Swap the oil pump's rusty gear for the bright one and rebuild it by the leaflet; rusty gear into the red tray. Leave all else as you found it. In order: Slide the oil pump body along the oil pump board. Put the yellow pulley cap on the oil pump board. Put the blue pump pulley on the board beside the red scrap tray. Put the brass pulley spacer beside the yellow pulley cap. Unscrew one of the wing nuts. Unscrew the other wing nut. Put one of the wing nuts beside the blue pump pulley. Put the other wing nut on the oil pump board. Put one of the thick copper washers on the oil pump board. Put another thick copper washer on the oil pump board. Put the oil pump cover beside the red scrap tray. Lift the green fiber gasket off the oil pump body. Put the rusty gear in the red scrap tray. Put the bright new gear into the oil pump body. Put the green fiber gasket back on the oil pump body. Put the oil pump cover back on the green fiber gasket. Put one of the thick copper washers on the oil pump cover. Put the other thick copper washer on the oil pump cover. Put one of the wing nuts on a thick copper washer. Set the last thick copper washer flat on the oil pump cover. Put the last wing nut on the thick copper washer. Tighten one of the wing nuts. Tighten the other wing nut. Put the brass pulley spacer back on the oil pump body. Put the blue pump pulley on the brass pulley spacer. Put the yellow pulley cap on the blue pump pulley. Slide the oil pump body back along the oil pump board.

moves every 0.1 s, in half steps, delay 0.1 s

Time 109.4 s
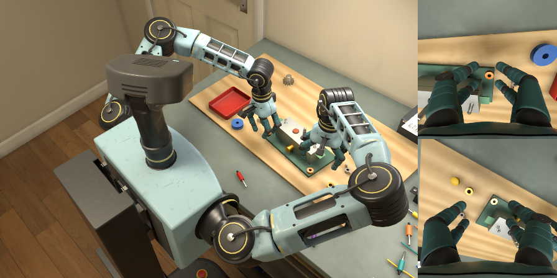C549 R556734429495600502408495538069t519457631i519543631m481543631r481457631e560667351 L520745471506600493443509582029t519523631i519477631m481477631r481523631e445670494

R525488492501456497500e500500500 L524456490502540504500
R525488492500456496500 L526472489504542503500
R524488494500454496500 L525480487503544501500m500497500
R523488493498454496500 L525482487503546501500
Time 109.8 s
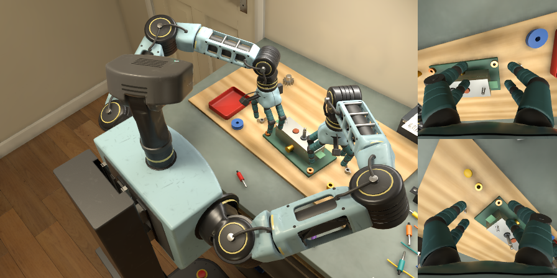C549 R561732428496600501401496512069t519457631i519543631m481543631r481457631e560667351 L523736470503600494460507592067t519542631i519459631m481458631r481542631e448668492

R523488493499454498500 L525482487502546499500
R523488493501454497500 L525484487503546501500
R523488493501454497500 L528484488504546498500e532498479
R523488493501454497500 L525484487504546498500
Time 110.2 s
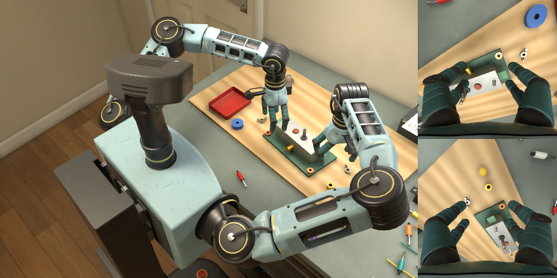C549 R566730426498600500402498481069t519457631i519543631m481543631r481457631e561668350 L528733467500600494490506599069t519543631i519458631m481457631r481543631e455668489

R523488493501454497500 L525484487504546498500
R521488494501456497500 L525484487502546499500
R521488494501458497500 L526486489502546499500
R520490494501462497500 L528484488504548498500
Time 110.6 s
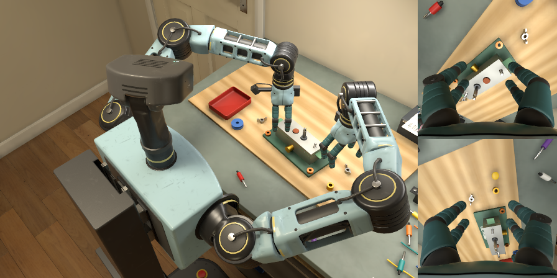C549 R570728425499600500409499458069t519457631i519543631m481543631r481457631e561669349 L532731466500600496514504599069t519543631i519458631m481457631r481543631e458668486

R512492494501474497500 L526486489504546498500
L525486487504546498500
L525486487504546498500
L525488487504546498500
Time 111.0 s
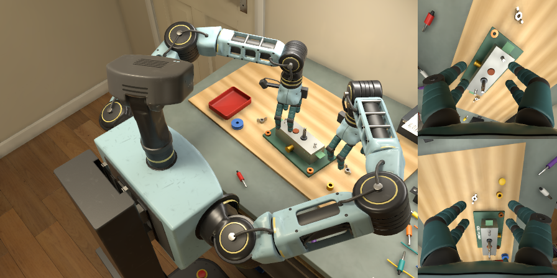C549 R572727425500600500418500443069t519457631i519543631m481543631r481457631e561670348 L537728464499600497541503591069t519543631i519458631m481457631r481543631e463669483

L526492489502546499500
L525494487501546497500
L524498490501546497500
L523506488503544496500
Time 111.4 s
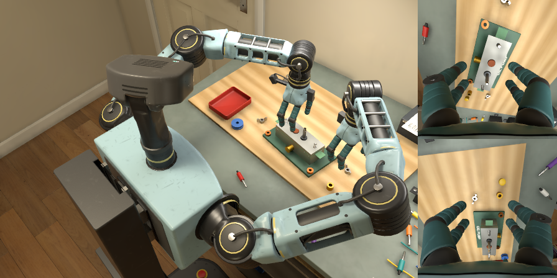C549 R573727425500600501418500443069t519457631i519543631m481543631r481457631e561670348 L542727462499600499564502577069t519543631i519458631m481457631r481543631e468670479

L520526490503536496500
R497500499500498500500 L514546493501528497500
L507554496
L502550499
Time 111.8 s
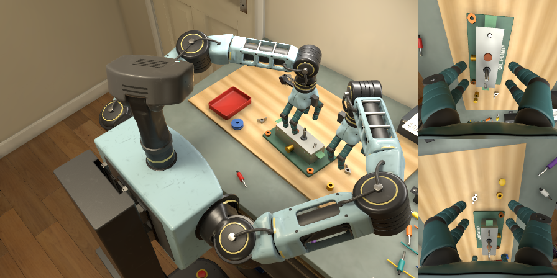C549 R573727424500600501418500443069t519457631i519543631m481543631r481457631e561670348 L546730460500600500580500560069t519543631i519458631m481457631r481543631e471673477

R496498502 L497534499502502499500
hold
hold
R497498499
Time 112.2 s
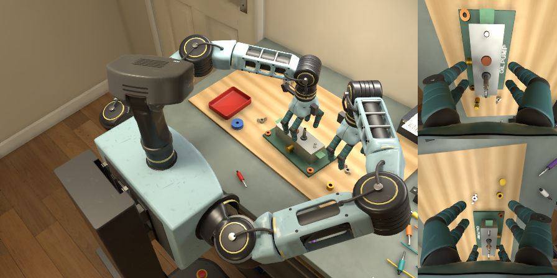C549 R573727425500600501418500442069t519457631i519543631m481543631r481457631e561670348 L547737460500600500582500557069t519543631i519458631m481457631r481543631e472676477

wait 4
R496498500 L496498502
hold
hold
L496500500
hold
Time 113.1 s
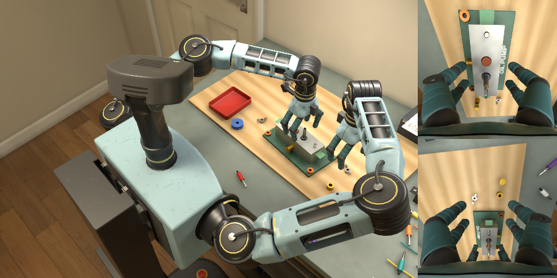C549 R572727425500600501418500442069t519457631i519543631m481543631r481457631e561670348 L547737461500600500582500557069t519543631i519458631m481457631r481543631e472676477

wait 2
L496514497
L495528496498500501500
L495538496
L496536497
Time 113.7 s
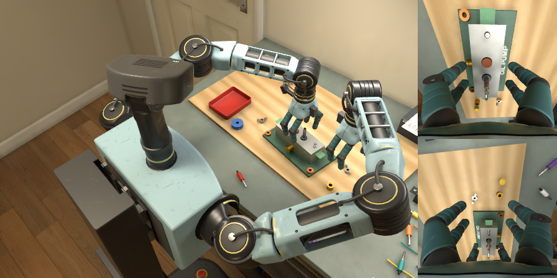C549 R572727425500600501418500442069t519457631i519543631m481543631r481457631e561670349 L546740460500600500582500557069t519543631i519458631m481457631r481543631e472677478

L497524499
hold
hold
Lt500496500i500505500m500505500r500495500
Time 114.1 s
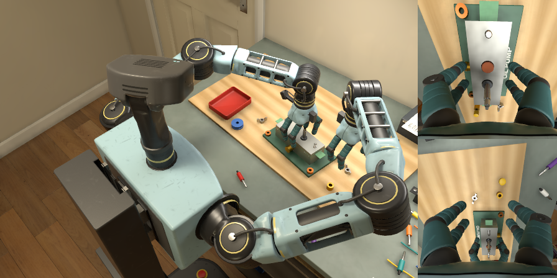C549 R572727425500600501418500442069t519457631i519543631m481543631r481457631e561670349 L546744460500600500582501557069t519543631i519458631m481457631r481543631e472679478

hold
Lt500496500i500505500
Lt500495500i500505500m500505500r500495500
Lt500495500i500505500m500505500r500495500
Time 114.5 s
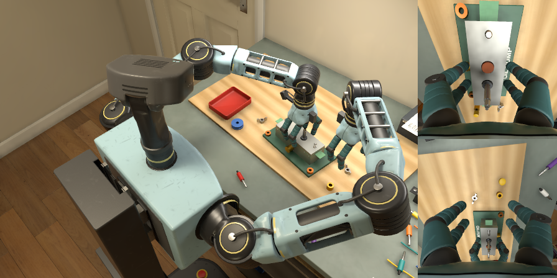C549 R572727425500600501418500442069t519457631i519543631m481543631r481457631e561670348 L546744460500600500582500557060t519539631i519462631m481461631r481538631e472679478

Lt500495500i500505500m500505500r500495500
Lt500500499i500500499m500500499r500499500
Lt500494499i500510499m500509499r500491499
Lt500487497i500520496m500520496r500481496
Lt500482497i500527494m500527494r500474494
hold
Lt500484497r500475494
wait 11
L497490499
L497480499
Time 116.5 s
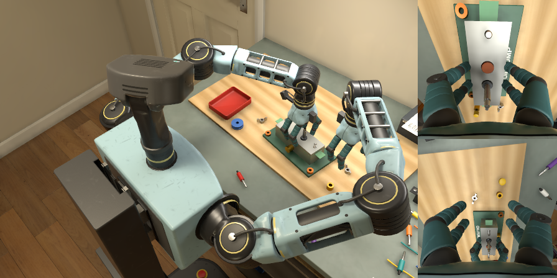C549 R572727425500600501418500442069t519457631i519543631m481543631r481457631e561670348 L546744460500600500582501557052t519534631i519466631m481466631r481534631e472679478

L496460500
L496444500
L496428500
R496498500 L497424499
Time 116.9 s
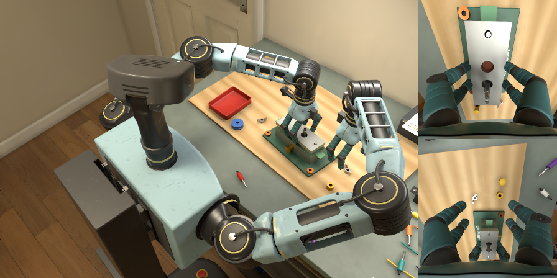C549 R572727425500600501418500442069t519457631i519543631m481543631r481457631e561670348 L546738460500600500582500557052t519534631i519466631m481466631r481534631e471675478

R489498510 L497432499
R479498524 L496442502
R462498549 L489460519
R447498572e484490574 L483474540
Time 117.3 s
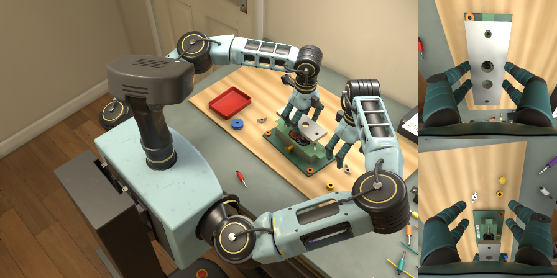C549 R571727426500600501418500442069t519457631i519543631m481543631r481457631e561669350 L546728460500600500582500557052t519534631i519466631m481466631r481534631e471672477

R434498590 L471492575
R427498598 L461506603
R424498602500502500500 L454520620e451512550
R425500599 L452530626e449514546
